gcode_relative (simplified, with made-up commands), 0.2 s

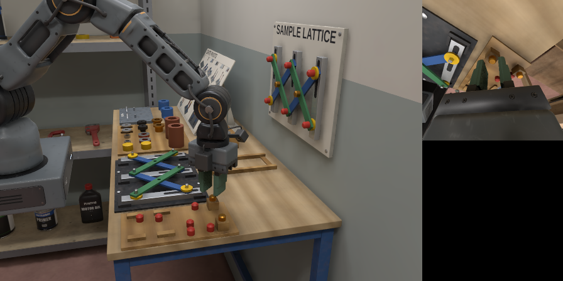R 505 -222 64, 0 0 -100, 67 -74 0, 24. Base. Camera 298 -921 440, 26 90 -34, 96 -28 0

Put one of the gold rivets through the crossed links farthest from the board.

G91 G1 X0.3 Y0.2 Z-8.8
